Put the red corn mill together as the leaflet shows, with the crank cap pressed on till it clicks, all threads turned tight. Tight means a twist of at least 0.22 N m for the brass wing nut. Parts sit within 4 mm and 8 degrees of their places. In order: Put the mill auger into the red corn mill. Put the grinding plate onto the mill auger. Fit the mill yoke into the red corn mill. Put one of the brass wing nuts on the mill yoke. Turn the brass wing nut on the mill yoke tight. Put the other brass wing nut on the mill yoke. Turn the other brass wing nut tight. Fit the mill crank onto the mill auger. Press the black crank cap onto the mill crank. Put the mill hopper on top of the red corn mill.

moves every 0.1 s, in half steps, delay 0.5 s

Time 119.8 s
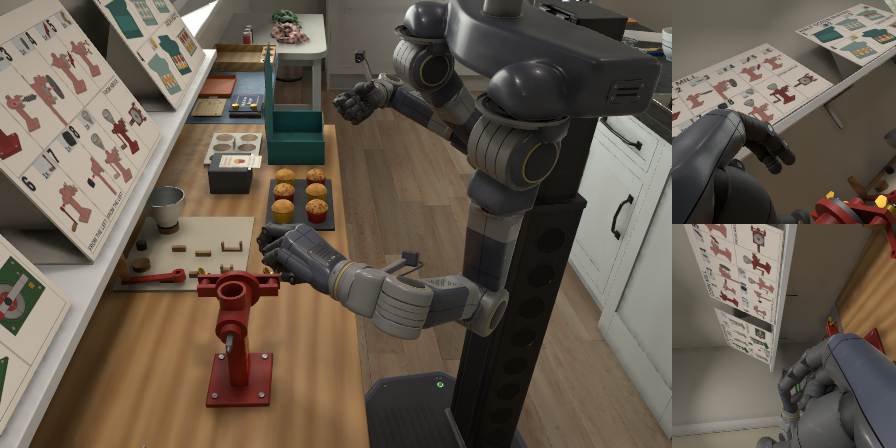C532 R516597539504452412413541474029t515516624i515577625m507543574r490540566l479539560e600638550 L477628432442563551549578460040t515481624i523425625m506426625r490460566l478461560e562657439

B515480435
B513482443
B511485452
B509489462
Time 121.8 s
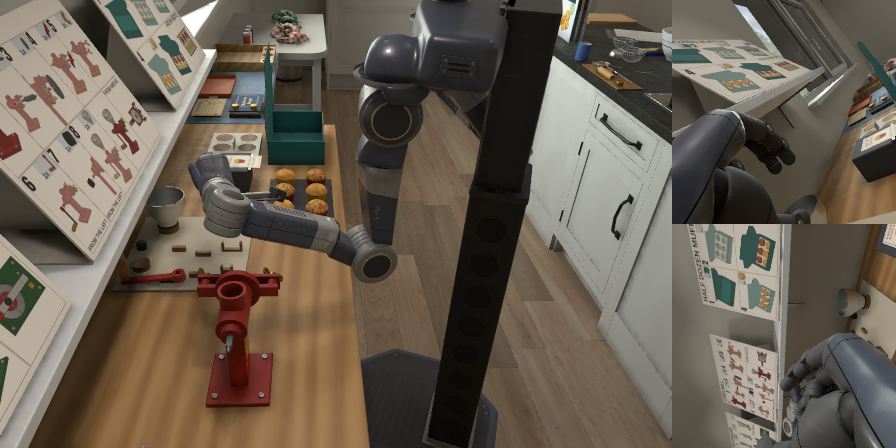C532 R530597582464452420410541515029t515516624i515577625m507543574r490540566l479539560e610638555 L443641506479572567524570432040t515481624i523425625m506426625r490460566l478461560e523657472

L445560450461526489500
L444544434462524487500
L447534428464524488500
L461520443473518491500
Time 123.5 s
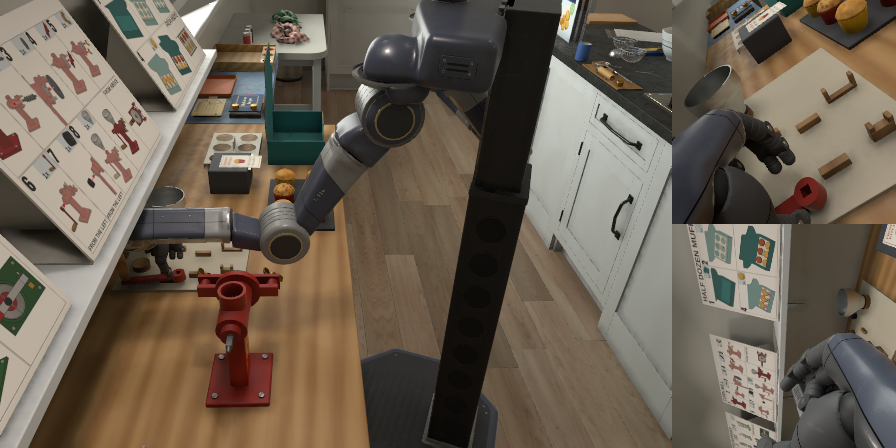C532 R529597582464452420410541515029t515516624i515577625m507543574r490540566l479539560e610638555 L420678489513598515498515401040t515481624i523425625m506426625r490460566l478461560e482642466

L502506502500500502500
hold
hold
hold
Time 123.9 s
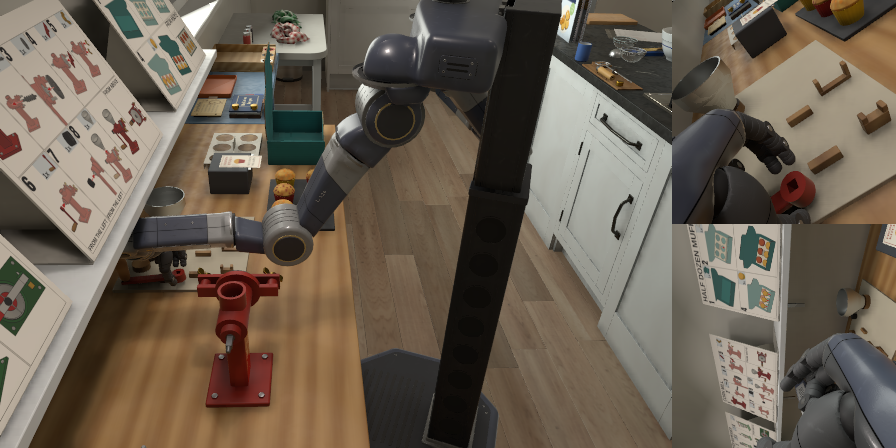C532 R529597582464452420410541515029t515516624i515577625m507543574r490540566l479539560e610638555 L421685490513598515498515401040t515481624i523425625m506426625r490460566l478461560e484643466

hold
hold
L500496498
hold
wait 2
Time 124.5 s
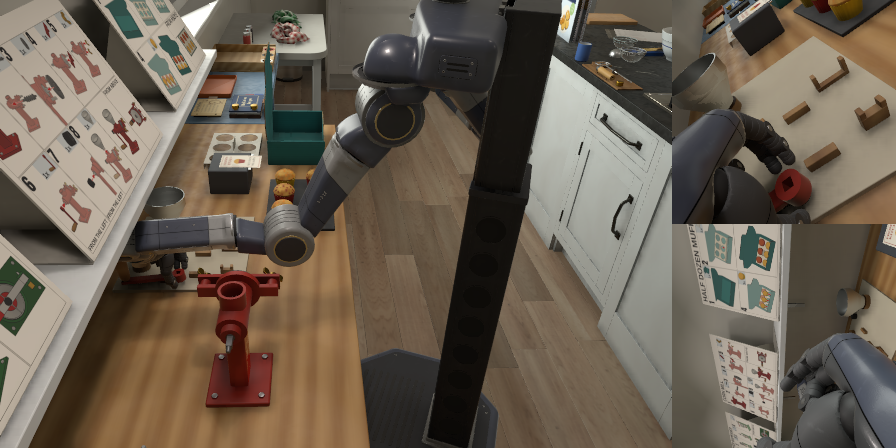C532 R529597582464452420410541515029t515516624i515577625m507543574r490540566l479539560e610638555 L421686490513598515498515401040t515481624i523425625m506426625r490460566l478461560e484643466

L504500501t500495500i500505500m500504500
L504502501
L504502501t500495500i500505500m500504500
Lt500496500i500505500m500504500
Lt500497500i500505500m500504500
Lt500496500i500505500m500504500
Lt500496500i500505500m500504500
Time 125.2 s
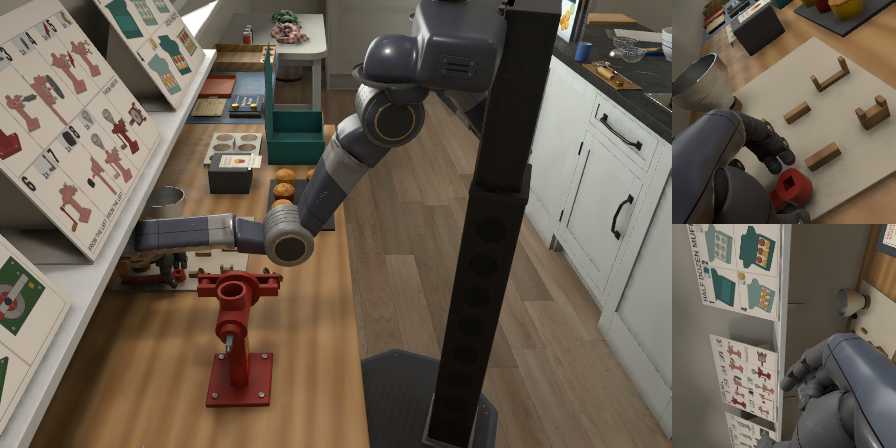C532 R529597582464452420410541515029t515516624i515577625m507543574r490540566l479539560e610638555 L421686490513598515498515401039t515480624i523426625m506426625r490460566l478461560e484643466

Lt500501500i500501500m500504501
Lm500504501
Lm500505500
Lm500506500
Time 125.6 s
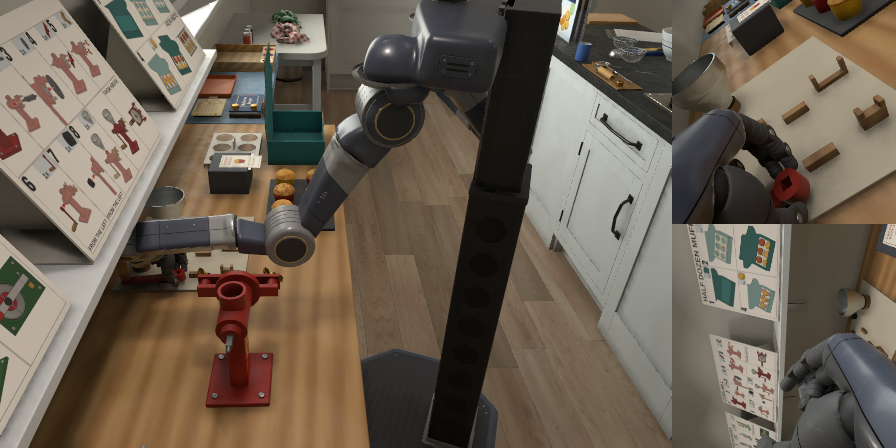C532 R529597582464452420410541515029t515516624i515577625m507543574r490540566l479539560e610638555 L421686490513598515498515401027t515475624i523433626m506432625r490460566l478461560e485644466

Lt500494499i500504499m500502499
Lt501488497i499506498m500504497r500500497l501500497
Lt501486497i499507498m500504497
Lt501485496i499507498m500506497r500500497
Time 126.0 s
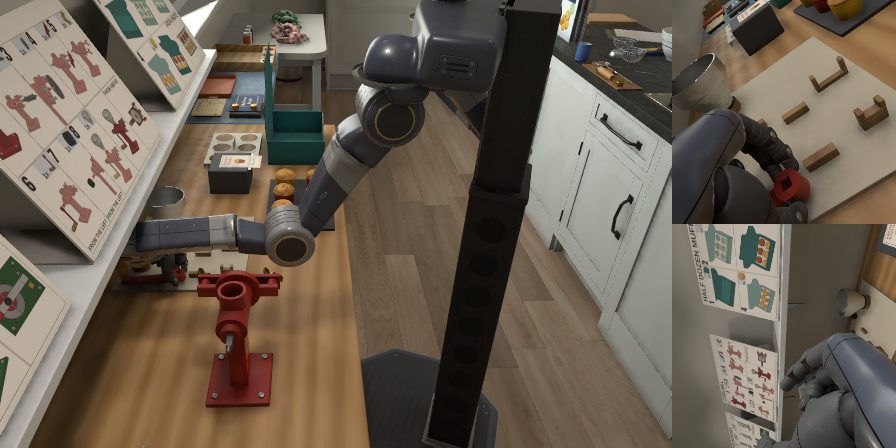C532 R529597582464452420410541515029t515516624i515577625m507543574r490540566l479539560e610638555 L421686490513598515498515401024t515475625i524435626m506437626r490460566l478461560e485644466

Lt501483496i499509498m500507497r500500497l501499497
Lt501482495m500508497
Li499510497r500500497
Lr500500497l500500498
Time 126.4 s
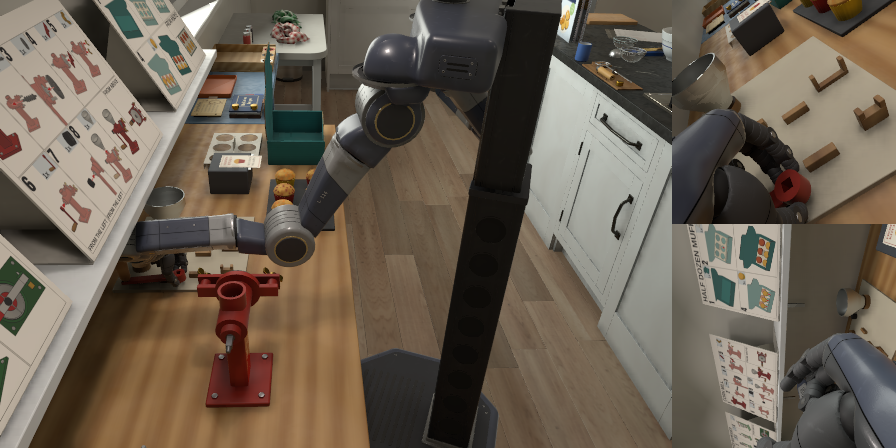C532 R529597582464452420410541515029t515516624i515577625m507543574r490540566l479539560e610638555 L421686490513598515498515401022t515474624i524436625m506439626r490460566l479461559e485644466

Ll500500498
Li498509497r500499497l500500498
hold
Lt502482495l500499499
L502496502500500498500
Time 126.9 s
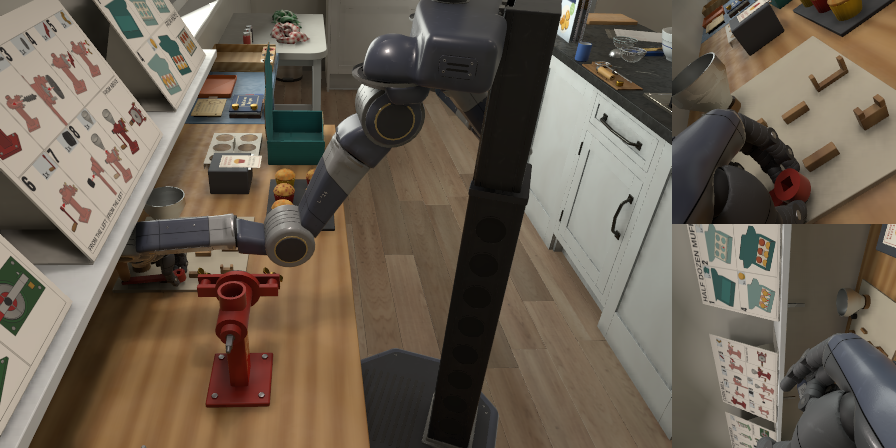C532 R529597582464452420410541515029t515516624i515577625m507543574r490540566l479539560e610638555 L421686490513598515498515401020t515473624i524437625m506439625r490460560l479460555e485644466

L496486513502488488500r500499499l500499499
L490474525504476476500
L483464532506466464500
L476458533509460457500r499499499
L469458529513458458500
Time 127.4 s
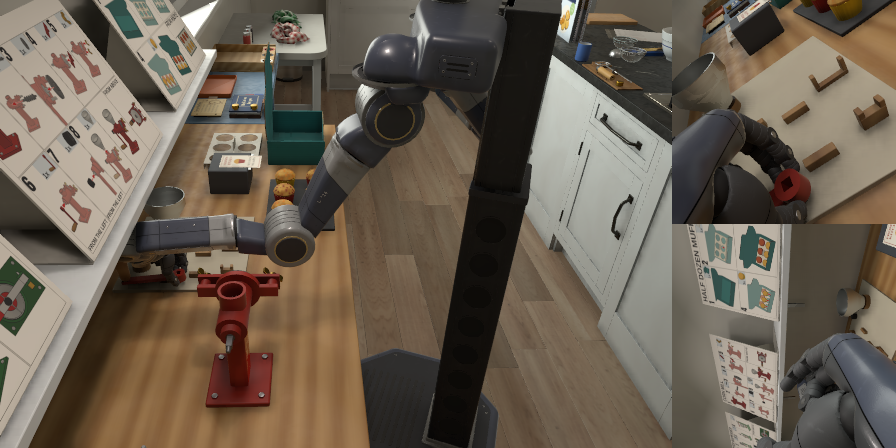C532 R529597582464452420410541515029t515516624i515577625m507543574r490540566l479539560e610638555 L421686490513598515498515401020t515473624i524437625m506439625r490459557l478459552e484643466

L467460525517456460500t502479494i498511497m499509496
L464464518520454463500t502482495i498509497m499507497
L465468514522452465500t502479494i498511497m499509497
L464474508523450469500t502482495i498510497m500507497
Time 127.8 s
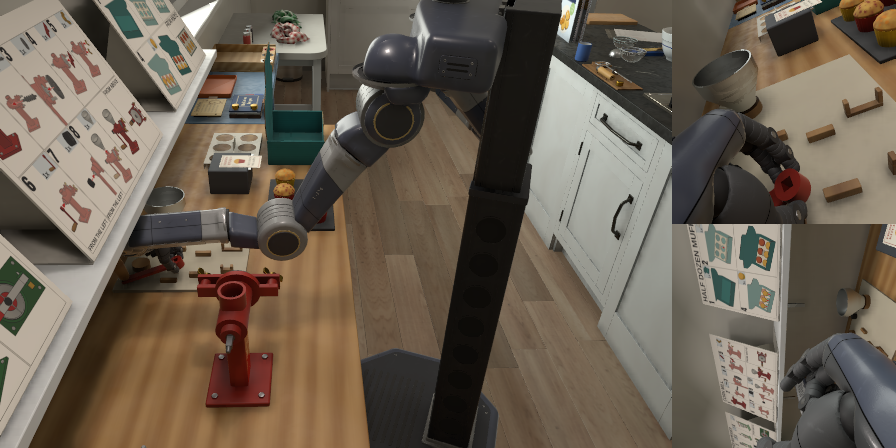C532 R529597582464452420410541515029t515516624i515577625m507543574r490540566l479539560e610638555 L418680496529593522521517404020t515473624i524437625m506439625r490458556l478459551e481641468

L465476502527448472500t502480494i498511496m500509496
L468476495528448476500t502481494m500508496
L471476489528448480500t502478493i498512496m500509496
L476476486529448483500t503476492i498513496m500510495
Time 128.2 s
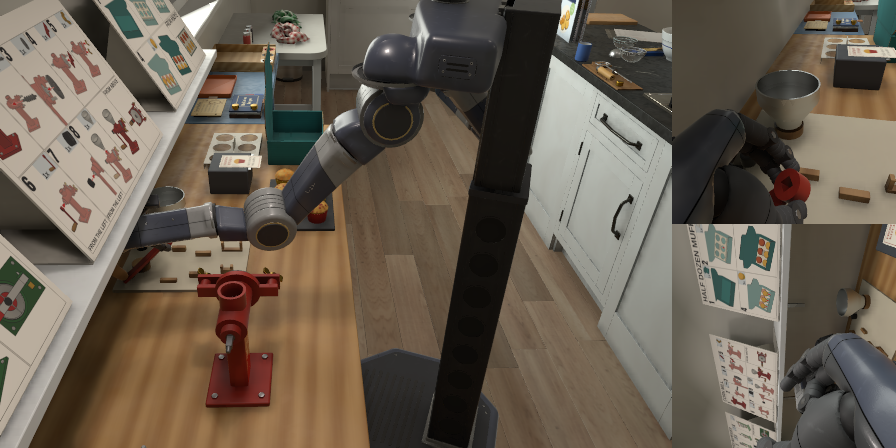C532 R529597582464452420410541515029t515516624i515577625m507543574r490540566l479539560e610638555 L411671502544577547556517419020t515473624i524437625m506439625r490457556l478459551e476636469

L481476483533448487500t503475491m500511495
L488476478534446491500t503477492i498512496m500510495
L492474474534446493500t502482495i499510497m500507497
L499476471533446495500
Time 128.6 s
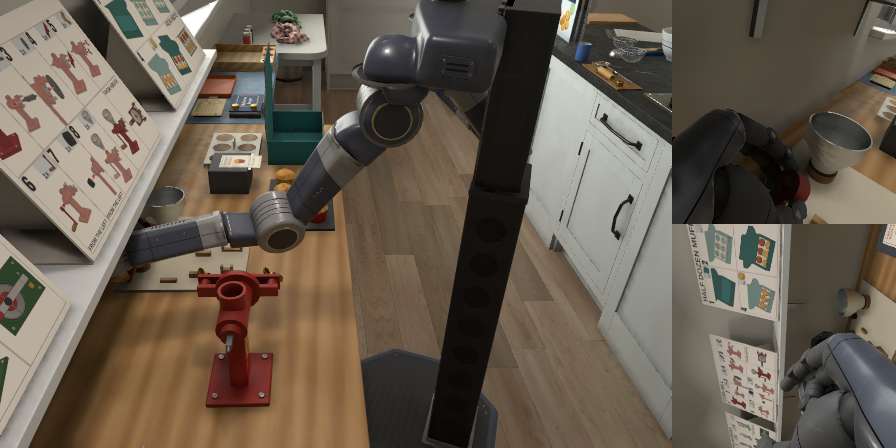C532 R529597582464452420410541515029t515516624i515577625m507543574r490540566l479539560e610638555 L403665503534556576585516450020t515473624i524437625m506440625r490457556l478459551e479639471

L510478465533444497500t502480494i498511497m499509496
L523474461534442504500t502477492i498512496m499510495
L536470467532444505500t503475491i497513495m499511494
L562458494526458504500
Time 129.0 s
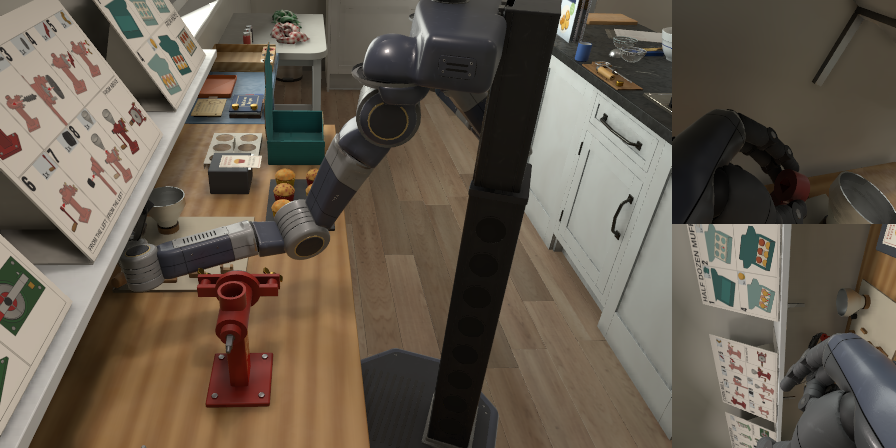C532 R529597582464452420410541515029t515516624i515577625m507543574r490540566l479539560e610638555 L397659500504533594598515491019t516472624i524437625m507439625r490457556l478459551e490647476

L585446524518472503500i498513496m500511495
L596444542510486502500
L602446547504498501500
L604450546502504500500
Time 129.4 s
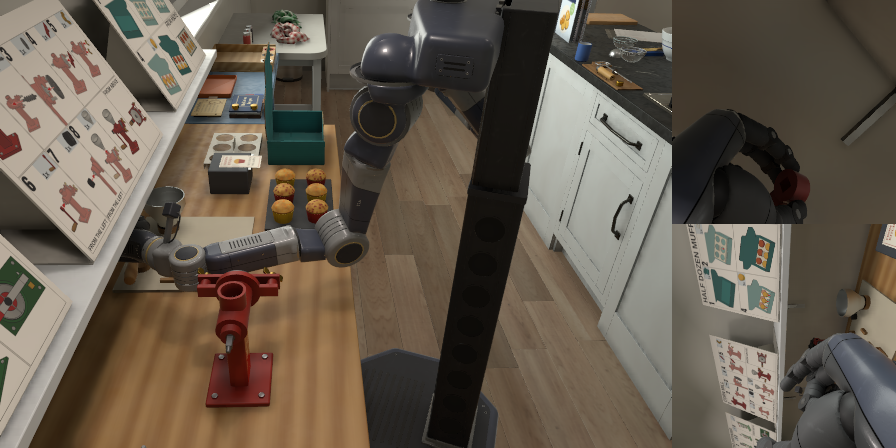C532 R529597582464452420410541515029t515516624i515577625m507543574r490540566l479539560e610638554 L398653494464510593593511535019t515472624i524437625m506439625r490457556l478459551e510654480

L606452544502506500500
L609456541e576460456
L605460538500506500500e587462498
L580470530e575470525
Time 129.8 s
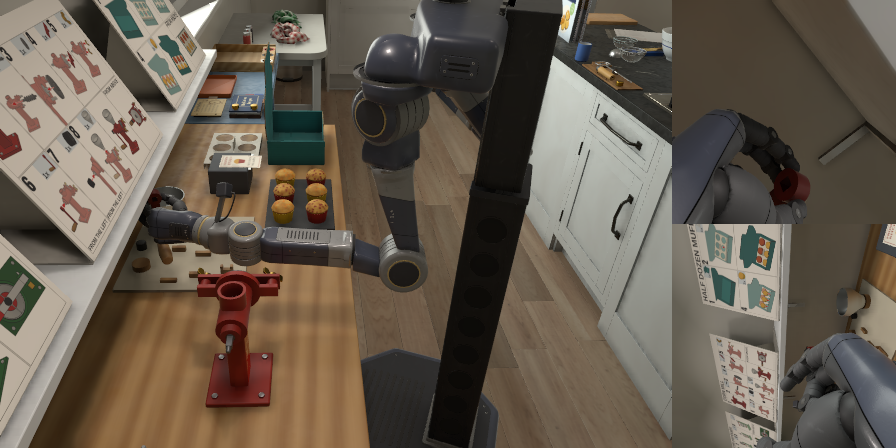C532 R530597582464452420410541515029t515516624i515577625m507543574r490540566l479539560e610638555 L416642499448500585585508552019t515472624i524437625m506439625r490457556l478459551e539656464

L549480520e552480529
L521490510e525490520
Le509498510
L500500500e501500504
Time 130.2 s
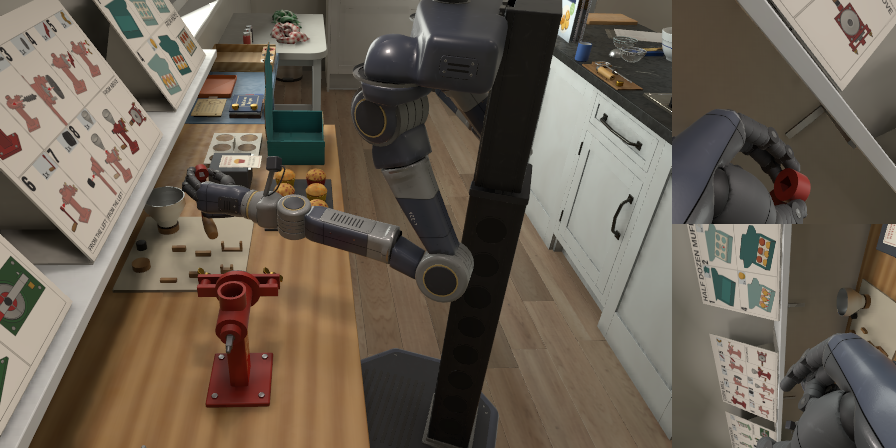C532 R530597582464452420410541515029t515516624i515577625m507543574r490540566l479539560e610638555 L442631509451499587587507549019t515472624i525437625m507439625r490457556l478459551e560646448

L500500500e500500500
Le498500500
hold
hold
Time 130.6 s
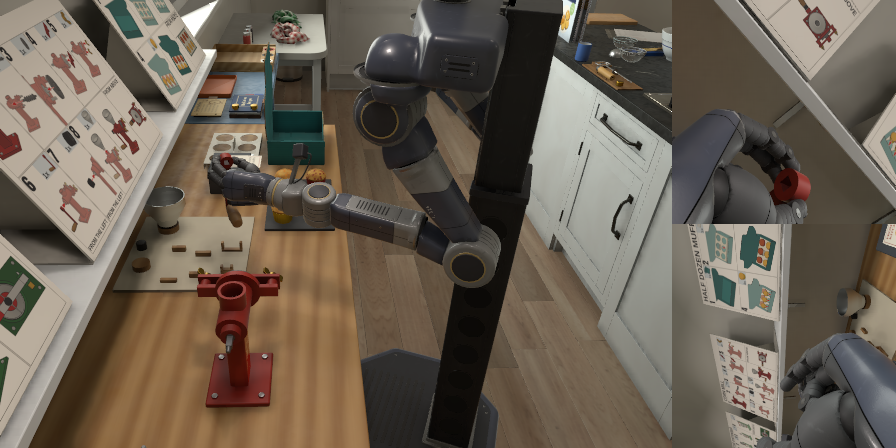C532 R530597582464452420410541515029t515516624i515577625m507543574r490540566l479539560e610638555 L449629512452499588587507548019t516472624i525437625m507439625r490457556l478459551e567643452

hold
B495503502
B486507505
B476513509
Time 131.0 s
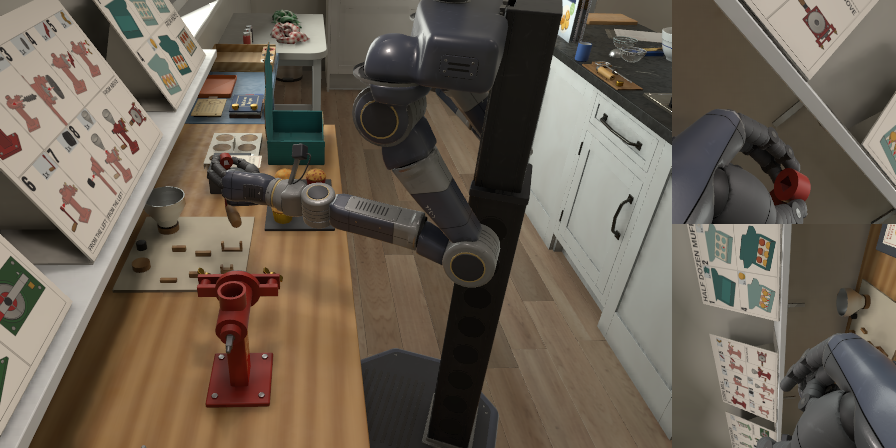C532 R530597582464452420410541515029t515516624i515577625m507543574r490540566l479539560e610638555 L448629512452499588588507548019t516472624i525437625m507439625r490457556l478459551e567643452

B467518513
B458522516
B451525518
B447527520
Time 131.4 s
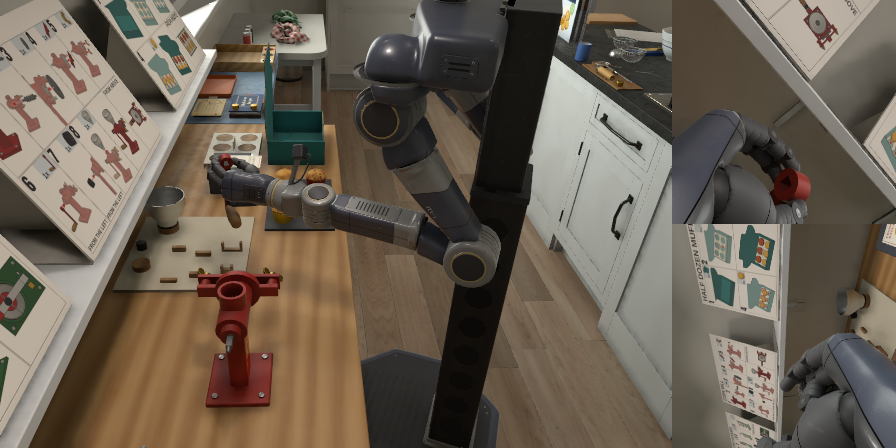C532 R530598581465452420410541515029t515516624i515577625m507543574r490540566l479539560e610638554 L449629511452500588587507548019t516472624i525437625m507439625r490457556l478459551e568643452

B444529522
B441530523
B441530522
B443529522
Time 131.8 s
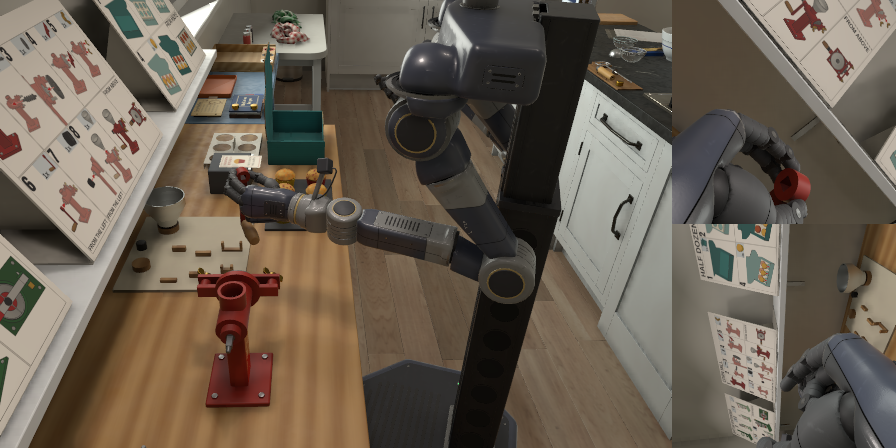C532 R540597566468452418409541511029t515516624i515577625m507543574r490540566l479539560e619638544 L462629493448499586585507552019t516472624i525437625m507439625r490457556l478459551e581643441

B447527521
B452525519
Li497514495 B458522516
B466518513
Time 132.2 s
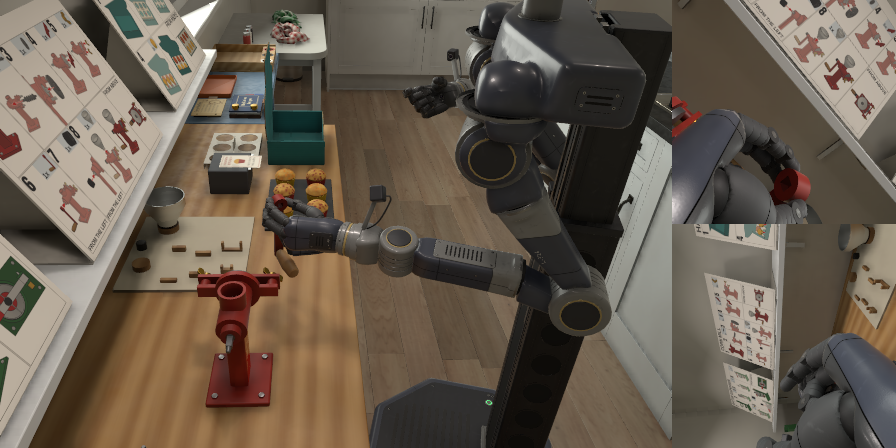C532 R556597545474452417409541505029t515516624i515577625m507543574r490540566l479539560e636638529 L483629466443499582582507557019t516472624i525437625m507439625r490457556l478459551e605643422

B475513509
B485508505
hold
hold
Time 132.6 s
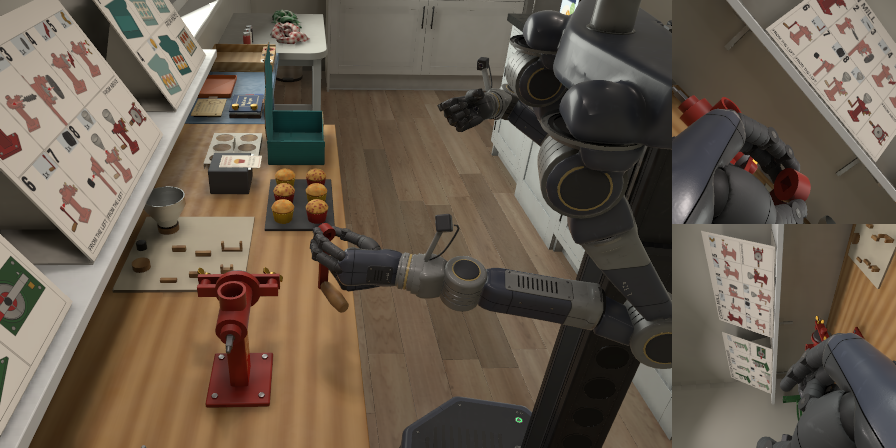C532 R572597525479452415409541500029t515516624i515577625m507543574r490540566l479539560e653638514 L504629442438499578578507562019t516472624i525437625m507439625r490457556l478459551e629643406

hold
hold
hold
L501500494
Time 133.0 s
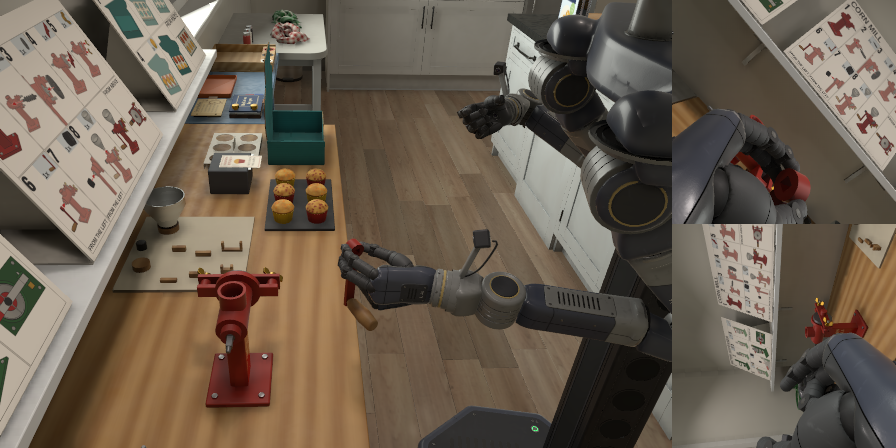C532 R580597518481452415409541498029t515516624i515577625m507543574r490540566l479539560e662638508 L514629433436499577576507564019t516472624i524437625m507439625r490457556l478459551e641643399

L486510477500506500500
L467520456500512498500e465516458
L452528435500516498500e450524473
L442534421500518498500
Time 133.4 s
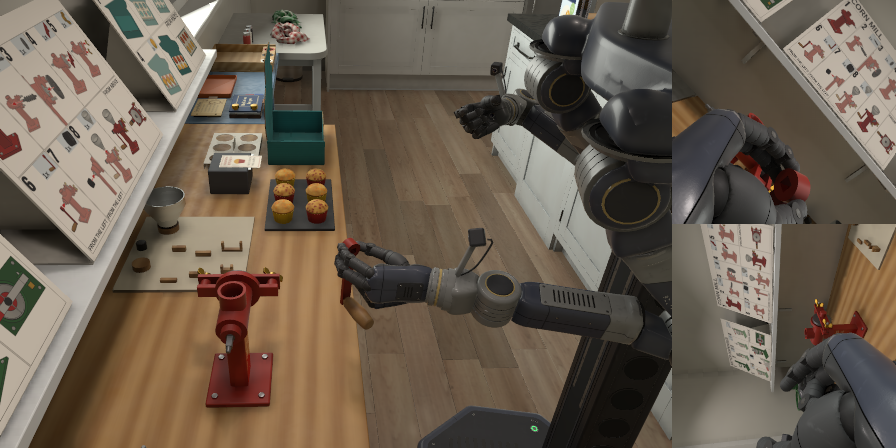C532 R578597519481452415409541497029t515516624i515577625m507543574r490540566l479539560e662638508 L512629434436499577577507564019t516472624i524437625m507439625r490457556l478459551e641643399

L437536418501518496500
L436536422501518496500
L439532431500516498500
L443532442501514496500
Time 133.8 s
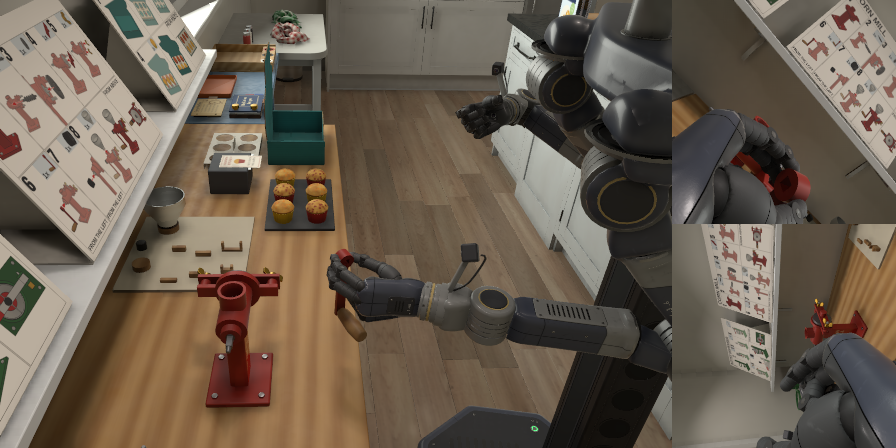C532 R579597519481452415409541498029t515516624i515577625m507543574r490540566l479539560e662638508 L508632428441500581581507559019t516472624i524437625m507440625r490457556l478459551e637645394

L442532448501516496500e328500581
L436530447501518496500
L428526443498518498500
L424528447498518498500
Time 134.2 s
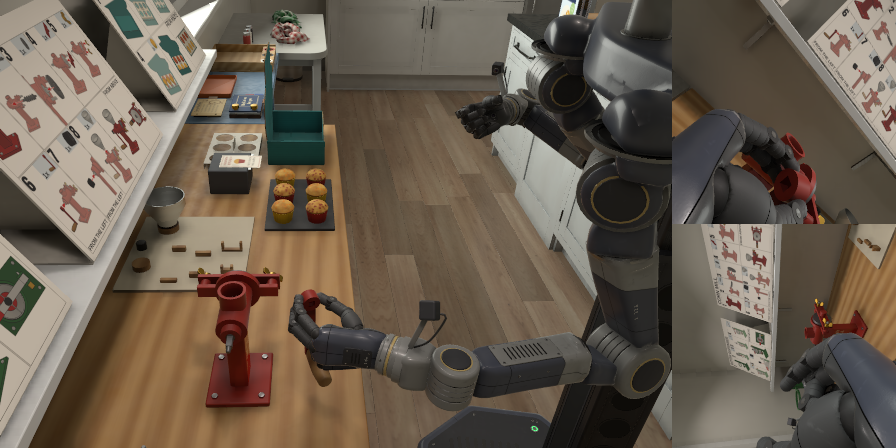C532 R579597518481452415409541498029t515516624i515577625m507543574r490540566l479539560e662638508 L494640411453500588588505547019t515472624i524437625m507439625r490457556l478459551e618654401

L426526447498518498500
L446518459498514498500
L468510474498508500500
L487504492
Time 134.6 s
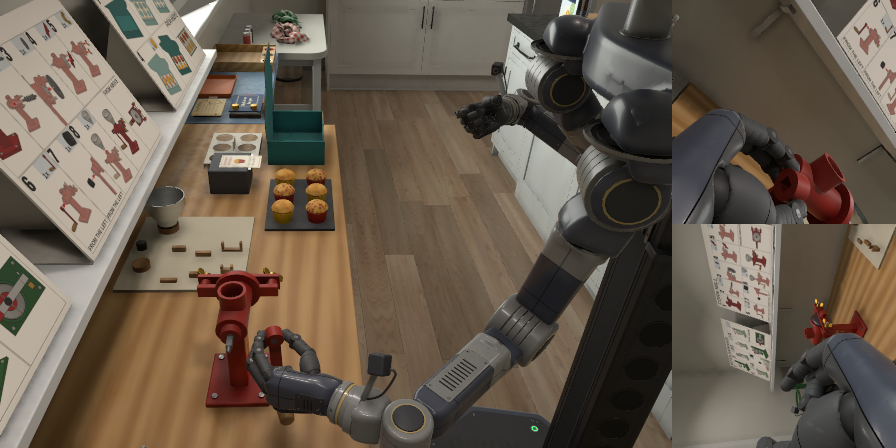C532 R578597519480452415409541498029t515516624i515577625m507543574r490540566l479539560e663638508 L481647399464500593593502536019t515472624i524437625m507439625r490457556l478459551e582655417

hold
hold
hold
L501498506
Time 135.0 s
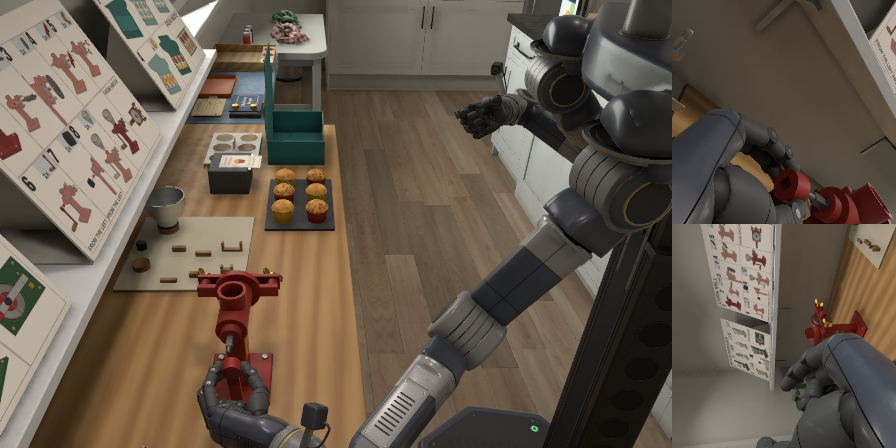C532 R578597518480452415409541498029t515516624i515577625m507543574r490540566l479539560e663638508 L467653390476500597597501524019t515472624i524437625m507439625r490457556l478459551e556644405

L502498514
L500498524498502502500
L500498526
L501498520
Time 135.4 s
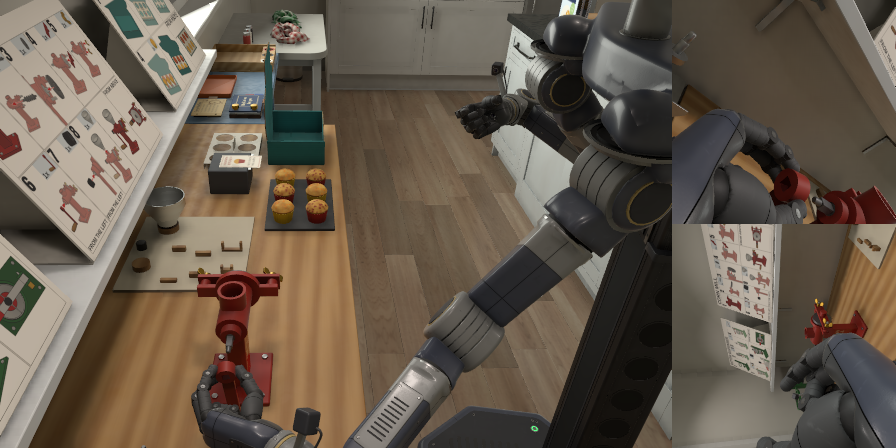C532 R578597518481452415409541498029t515516624i515577625m507543574r490540566l479539560e663638507 L466653389476501597597501524019t515472624i524437625m507439625r490457556l478459551e554642402

L502498512
hold
Lt504475492m499510496
L502498500498500500500
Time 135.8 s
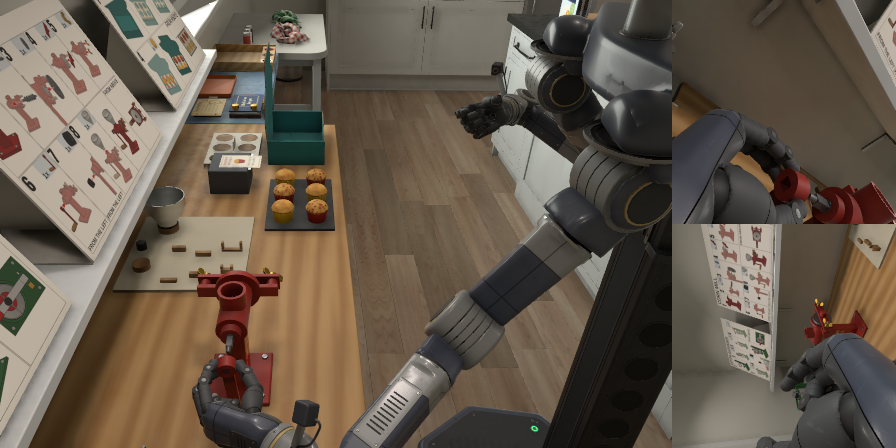C532 R578597518481452415409541498029t515516624i515577625m507543574r490540566l479539560e663638507 L466653393477501597597502523019t515472624i524437625m507439625r490457556l478459551e554643404

hold
hold
L502498502500500502500
L502496502497500506500
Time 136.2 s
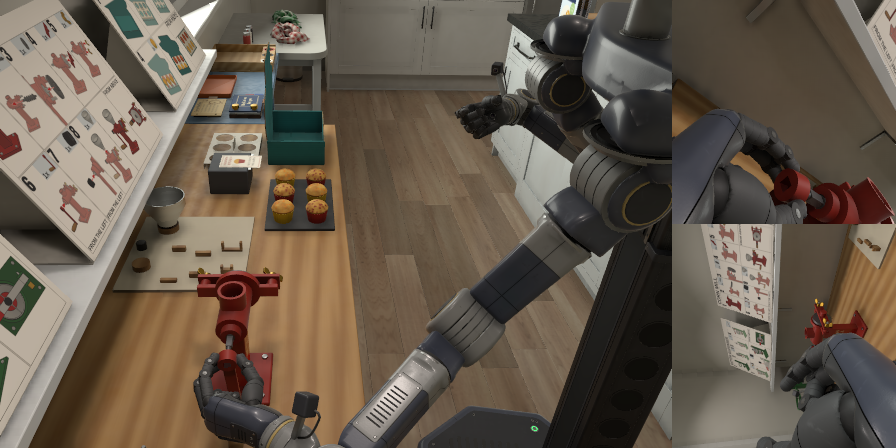C532 R578597518481452415409541498029t515516624i515577625m507543574r490540566l479539560e663638507 L466653395477501597597502523019t515472624i524437625m506439625r490457556l478459551e555643406

L501496504497502508500
L501496506497502506500
L503498509
L504498511502498500500
L505500509504494501500
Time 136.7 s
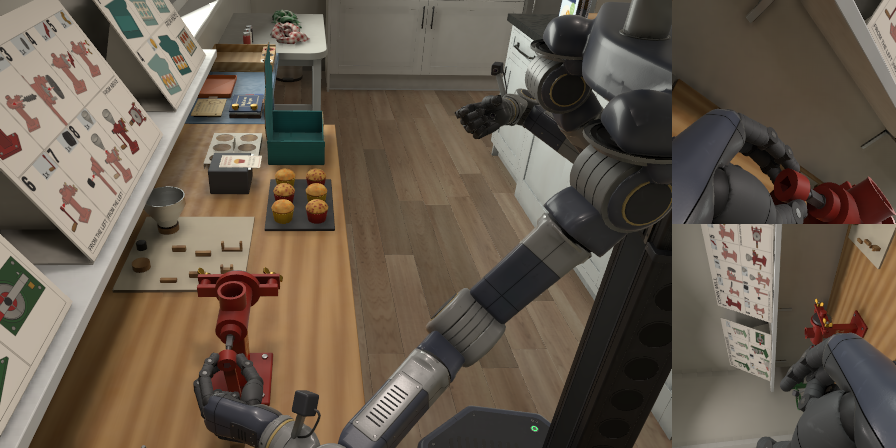C532 R578597518481452415409541498029t515516624i515577625m507543574r490540566l479539560e663638507 L466654395477502597597503523019t515472624i524437625m506440625r490457556l478459551e555644406

L505500509504494501500
L504502511504496501500
L503500509
L503498507
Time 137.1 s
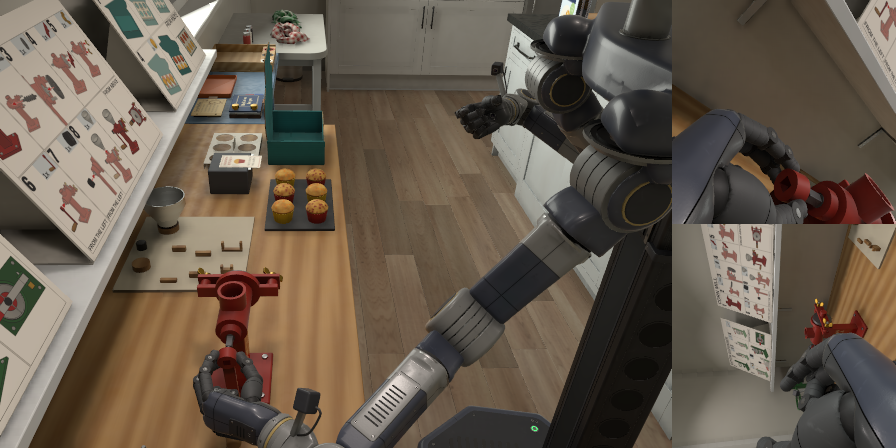C532 R578597518481452415409541498029t515516624i515577625m507543574r490540566l479539560e663638507 L466654397478503597597506522019t516472624i524437625m506440625r490457556l478459551e556644407

L501498504
L499498504
L499496504
hold
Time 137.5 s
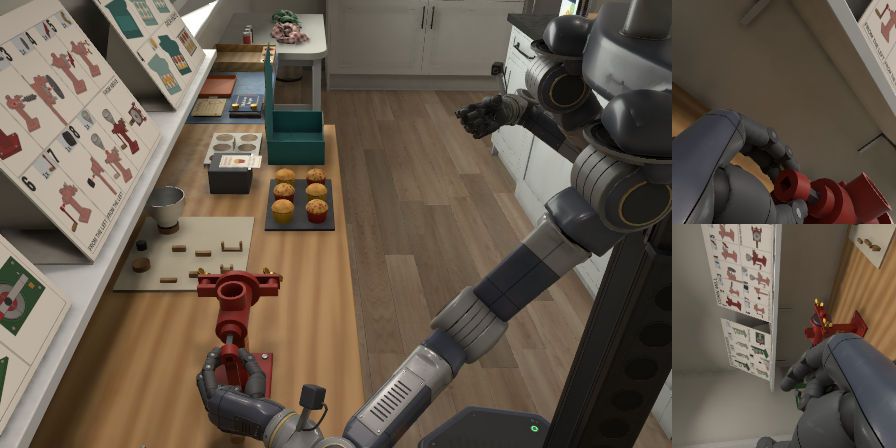C532 R578597518481452415409541498029t515516624i515577625m507543574r490540566l479539560e663638507 L466654398474500597596506526019t516472624i524437625m506440625r490457556l478459551e558645409

L500496502
hold
L500494502498502500500
L497494504496504499500
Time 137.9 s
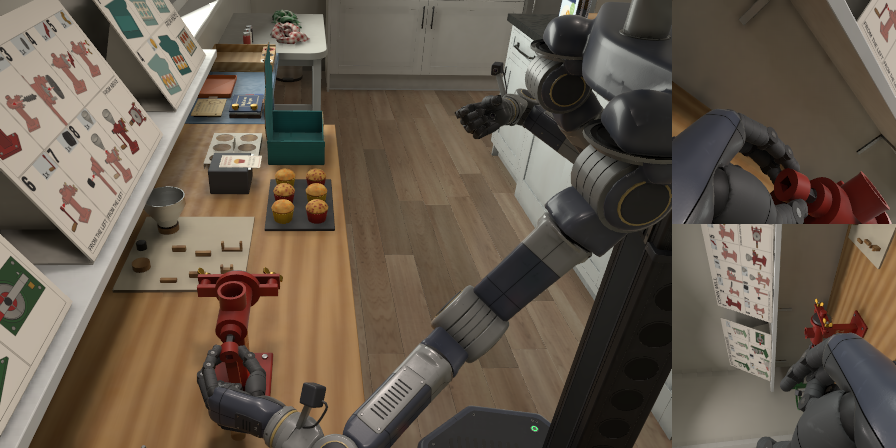C532 R578597518481452415409541498029t515516624i515577625m507543574r490540566l479539560e662638507 L466654399474500597596506526019t516472624i524437625m506440625r490457556l478459551e558645410

L499494504494506501500
L501496504492508501500
L501496508490510498500t503475491
L501498508490508498500
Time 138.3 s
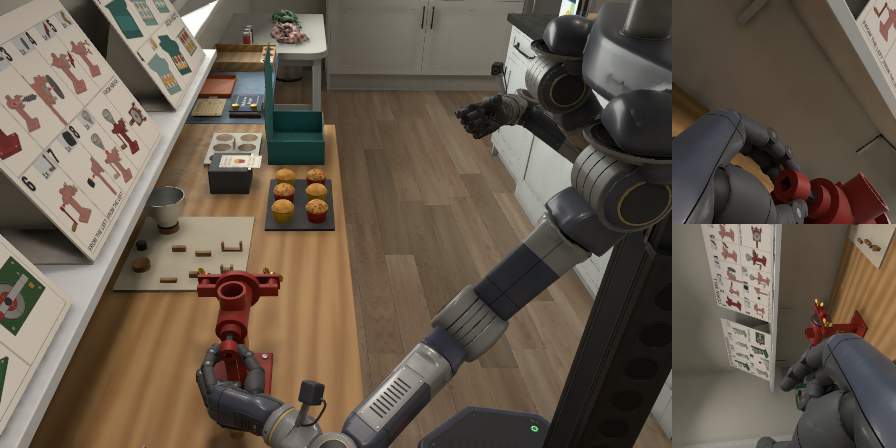C532 R578597518481452415409541498029t515516624i515577625m507543574r490540566l479539560e663638508 L465653400474500597596506526019t516472624i524437625m506440625r490457556l478459551e558645410

L502498511
L502498511
L503498509500502500500
hold
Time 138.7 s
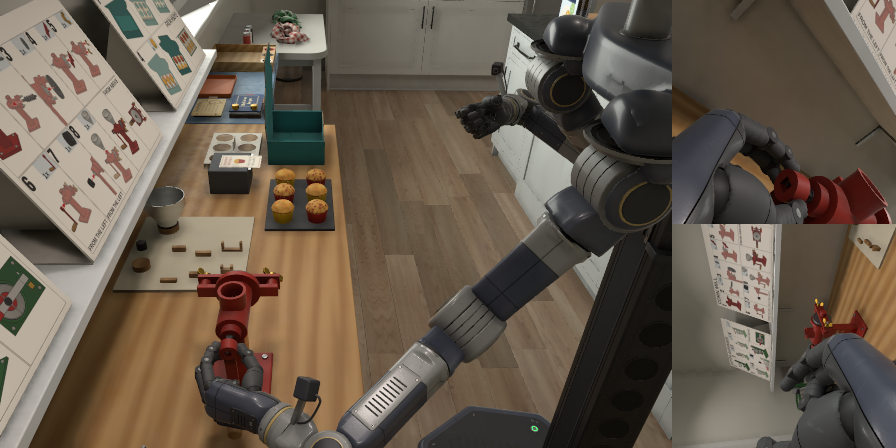C532 R578597518481452415409541498029t515516624i515577625m507543574r490540566l479539560e663638508 L465653400479504598598507521019t516472624i524437625m506440625r490457556l478459551e556644408

hold
L502498498t502481495i498511497m500507497
Lt500493499i499504499m500503499
Lt500501500i500499500m500499500
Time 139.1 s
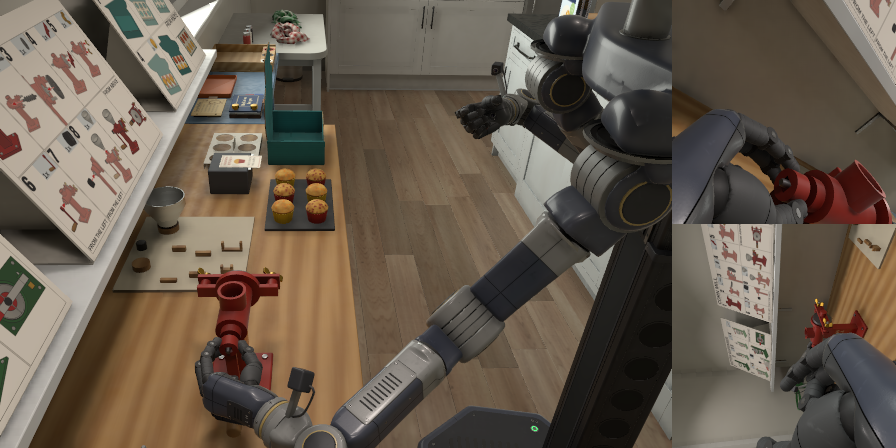C532 R578597518481452415409541498029t515516624i515577625m507543574r490540566l479539560e663638507 L465653403482509598598507517019t516472624i524437625m506440626r490457556l478459551e556644408

Lt500502500i500498500m500498500
Lt500503500i500497500m500497500
L503498496t501504500i500496500m500496500
L504498487t500506500i500493500m500490500r500500503l500500503
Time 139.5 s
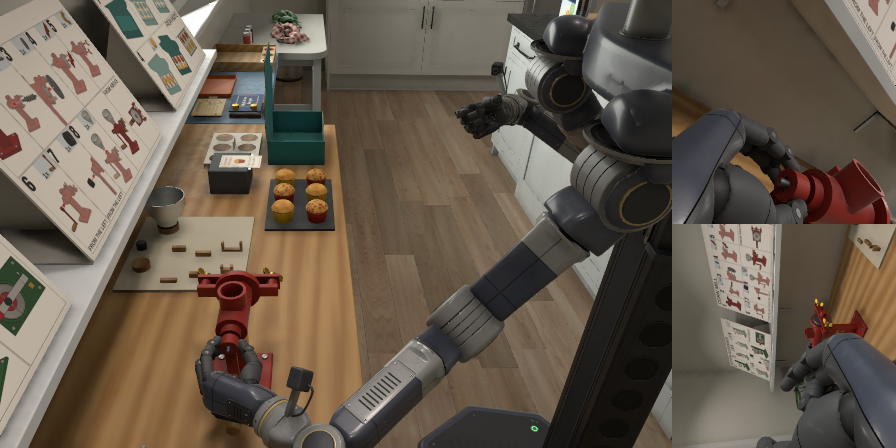C532 R578597518481452415409541498029t515516624i515577625m507543574r490540566l479539560e663638507 L465653403483508598598507516020t515472624i524436625m506439626r490457556l478459551e556644408

L506498477t500503500i500495500m500492499r500501504l500501503
L508496465r500502507l501502506
L509496461r500501504
L507496469t500499500r500499503l500500503
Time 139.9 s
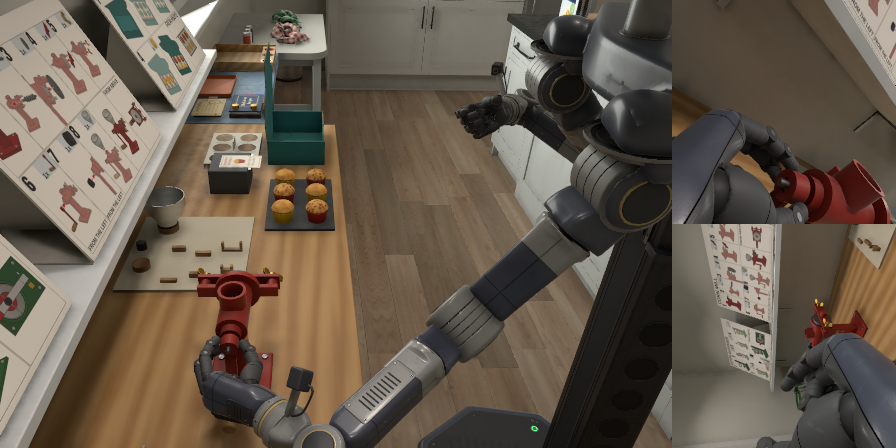C532 R578597518481452415409541498029t515516624i515577625m507543574r490540566l479539560e663638507 L465653403483508598598507516026t515476625i524433625m506436626r490457556l478459551e556644408

L505496481r500500502l500500502
Lr500500502
L502498498
Lr500501501l501500501
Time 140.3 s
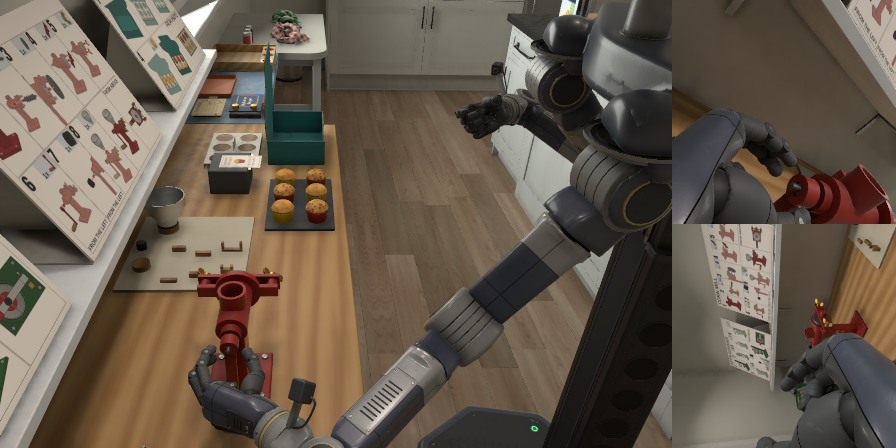C532 R578597518481452415409541498029t515516624i515577625m507543574r490540566l479539560e663638508 L466653397483508598598507517037t515479625i524428626m506428625r490459562l478460556e554643405

Lr500501501
L508496501498498502500
L531482507488494502500r500500501
L559466514475490502500
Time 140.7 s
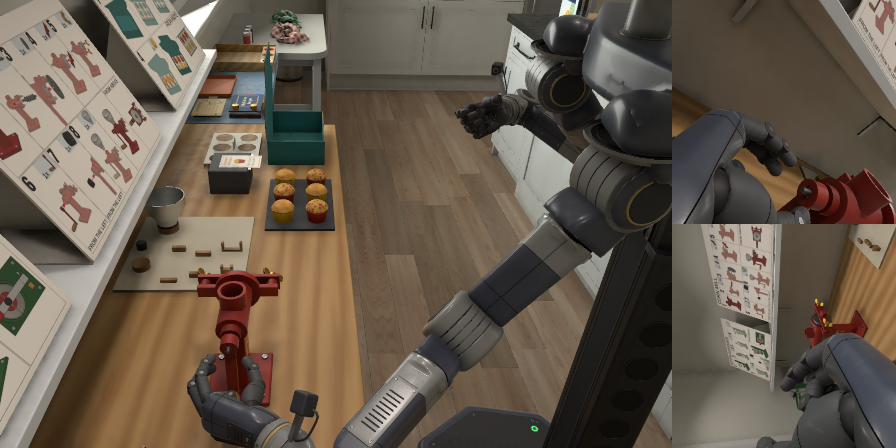C532 R578597518481452415409541498029t515516624i515577625m507543574r490540566l479539560e662638507 L467652393483509598598507516036t515479625i524428626m506428625r490459565l478461559e553642402

L578456521465488502500
L583452524463486502500
L588452533461486504500
L592456546457484503500
L594458558455484503500
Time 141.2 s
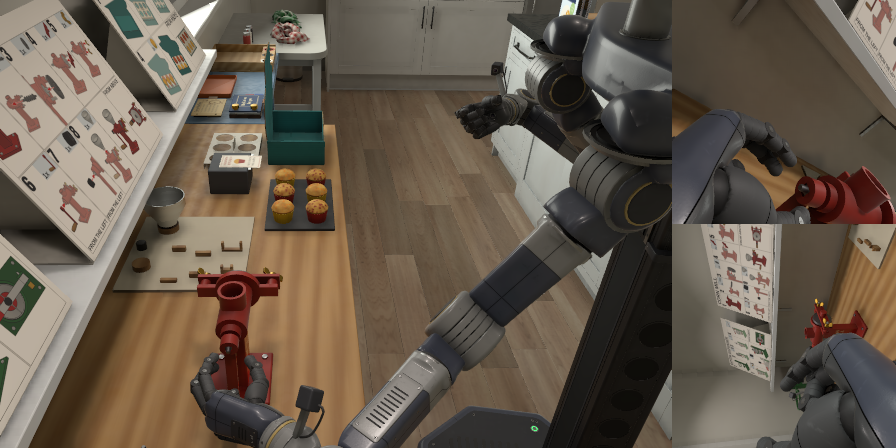C532 R578597518481452415409541498029t515516624i515577625m507543574r490540566l479539560e662638507 L469651393481512597598508518036t515479625i524428626m506428625r490460566l479461559e556644405

L594458570455484503500
L580464568459486503500
L557474550471492505500
L532486528485496504500
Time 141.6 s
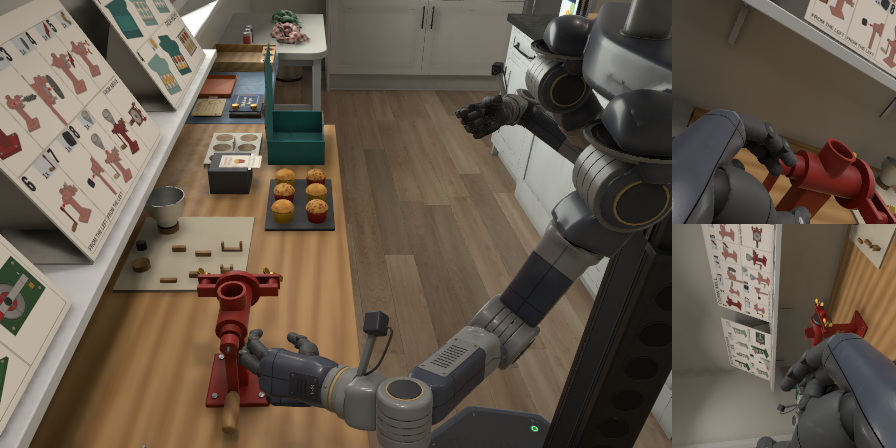C532 R578597518481452415409541497029t515516624i515577625m507543574r490540566l479539560e662638508 L489642400469542585595517526036t515479625i524428626m506428625r490460566l479461559e583655414

L512496512
hold
hold
hold
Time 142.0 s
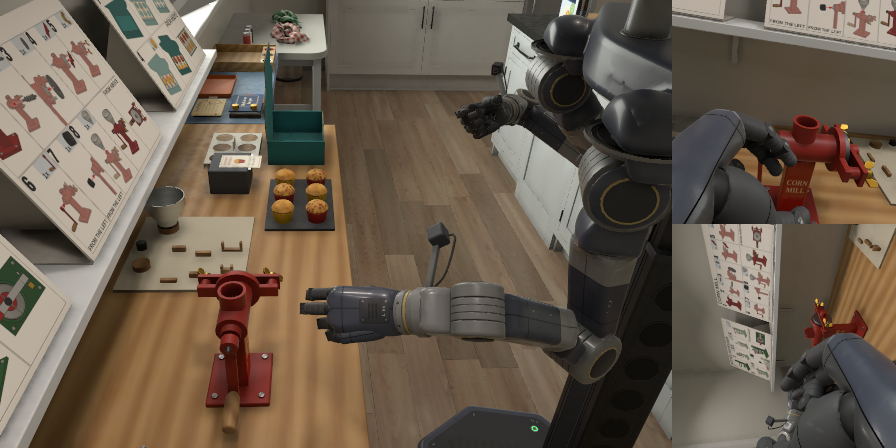C532 R579597519481452415409541497029t515516624i515577625m507543574r490540566l479539560e662638508 L505636412460564565592526530036t515479625i524428625m506428625r490460566l479461560e607656409

hold
hold
L500500498
hold
